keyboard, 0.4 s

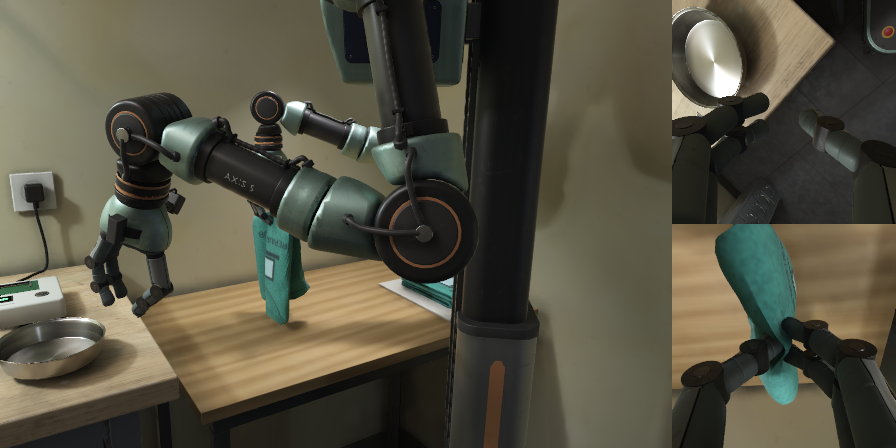R -143 267 1141, 0 100 0, -85 0 -52, 0, tips 0 -9 145, 12 5 148, -12 4 147. L -266 259 639, -27 94 22, 88 34 -34, 22, tips 0 20 145, 12 -19 147, -12 -19 146. Base. Camera 520, 0 24 97, 100 -1 0

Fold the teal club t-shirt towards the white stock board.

-
